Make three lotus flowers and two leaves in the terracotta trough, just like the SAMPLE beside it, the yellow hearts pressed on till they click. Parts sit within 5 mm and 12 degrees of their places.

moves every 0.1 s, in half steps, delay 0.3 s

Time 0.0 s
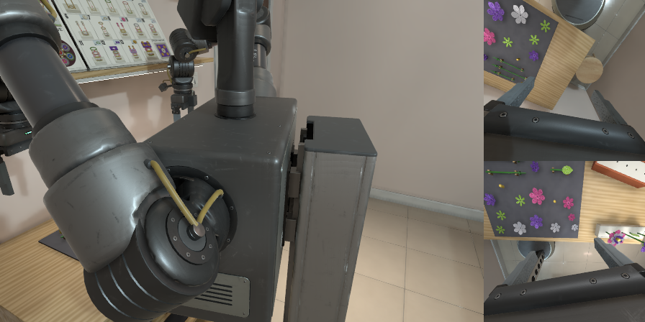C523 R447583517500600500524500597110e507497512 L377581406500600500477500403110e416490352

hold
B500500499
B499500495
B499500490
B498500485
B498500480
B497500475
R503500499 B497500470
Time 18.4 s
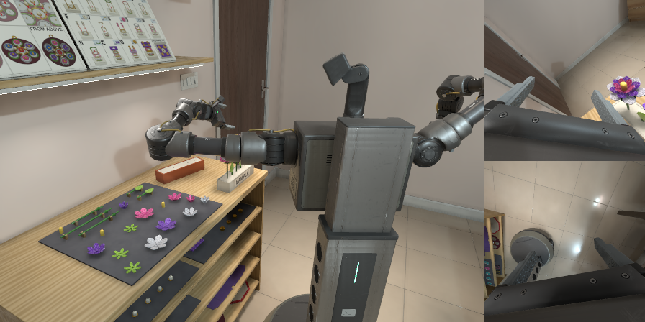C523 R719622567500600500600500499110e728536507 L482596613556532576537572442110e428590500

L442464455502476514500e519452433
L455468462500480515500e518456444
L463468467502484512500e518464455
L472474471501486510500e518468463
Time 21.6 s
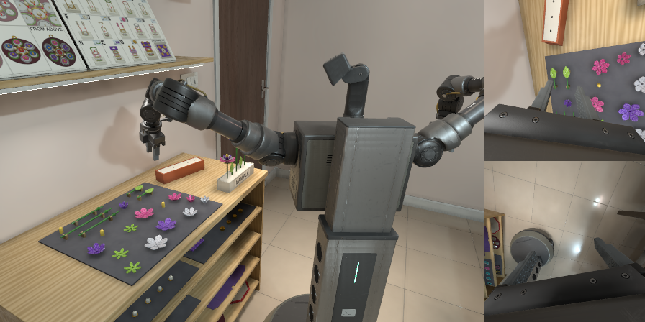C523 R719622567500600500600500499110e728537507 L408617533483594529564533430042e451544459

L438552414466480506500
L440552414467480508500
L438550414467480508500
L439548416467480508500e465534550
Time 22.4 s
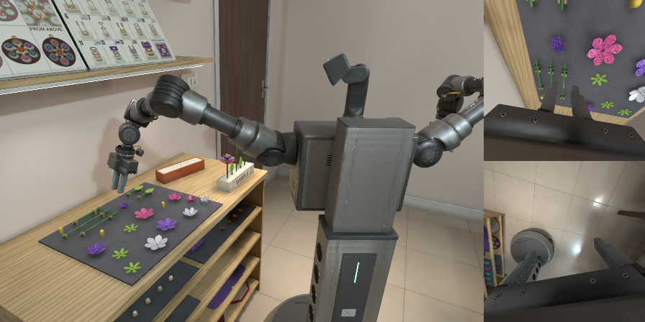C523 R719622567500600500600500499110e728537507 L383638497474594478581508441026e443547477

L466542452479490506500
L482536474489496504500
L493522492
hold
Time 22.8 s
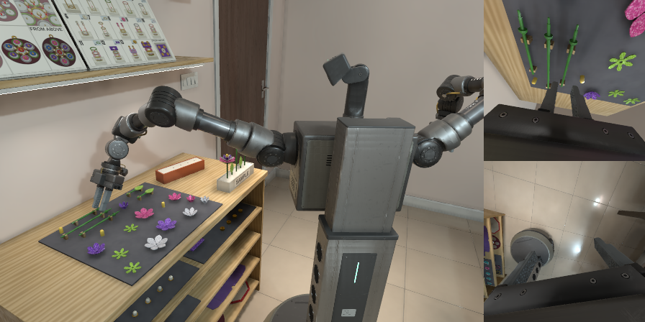C523 R719622567500600500600500499110e728537507 L371647481474585454587501451026e436557488

hold
hold
hold
L501514502
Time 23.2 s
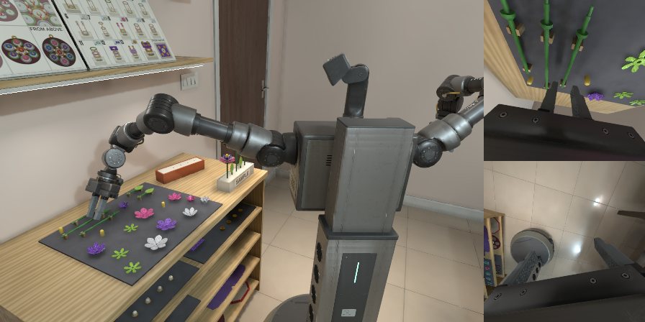C523 R719622567500600500600500499110e728537507 L369652478473582449588500453026e434562490

L502530501
L502540501
L500540500
L500532500
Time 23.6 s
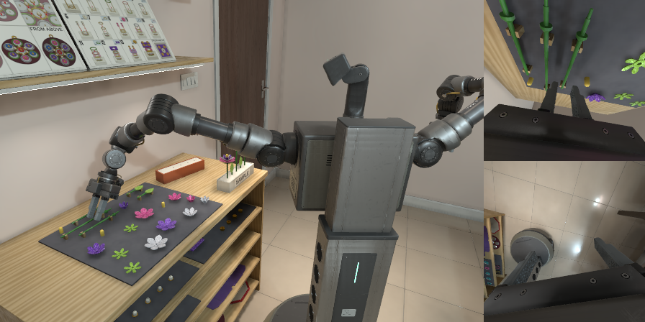C523 R719622567500600500600500499110e728537507 L369654478473582450588500453026e434563490

L500522500
L500512500
hold
hold
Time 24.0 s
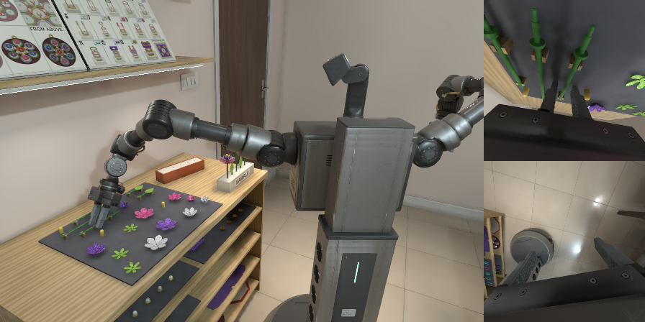C523 R719622567500600500600500499110e728537507 L369661478473582450588500453026e432567491

L502500499500498500474
hold
hold
hold
hold
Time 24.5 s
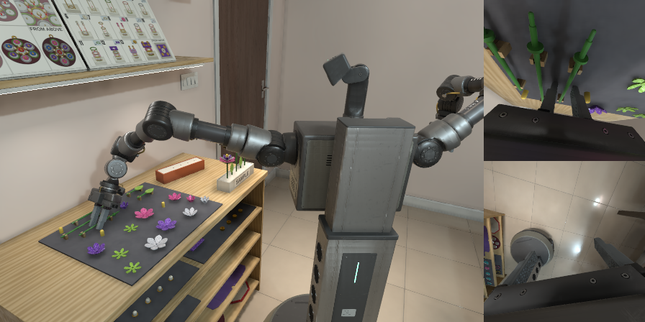C523 R719622567500600500600500499110e728537507 L369662478473582449588500453026e432568492

hold
L500496500
L500478500
L502458506e509476489
L515446529511498501500
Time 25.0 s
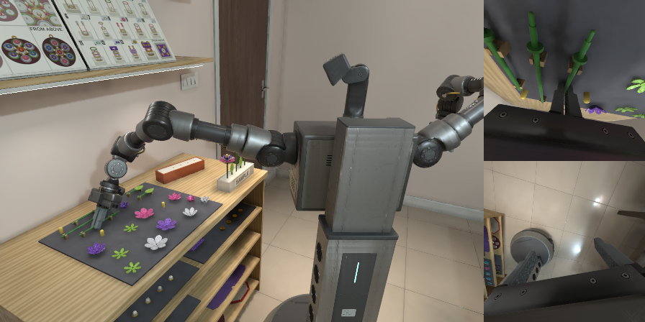C523 R719622567500600500600500499110e728537507 L369662478474582449589500454004e432568492

L533448559521494502500
L545458585530490501500
L551474599534488500500
L555482604537486499500
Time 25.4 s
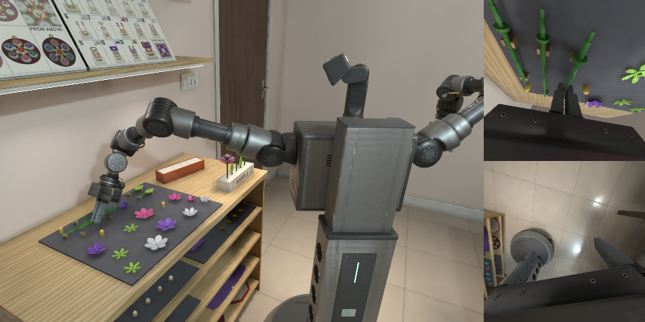C523 R719622567500600500600500499110e728537507 L370656480473583451589501454004e433564490

L555484604537486499500
L556482606537486499500e505498469
L556480606537488497500e504504472
L556478606537488497500e501508477
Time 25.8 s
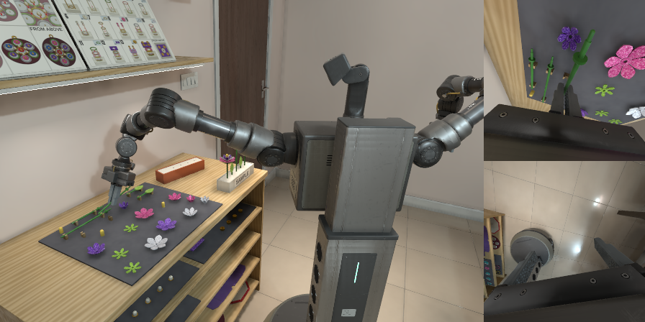C523 R719622567500600500600500499110e728537507 L382648502476593472592513464004e437556483

L555480604535488498500
L556480606535486498500
L554480607537486497500
L554478607537488497500
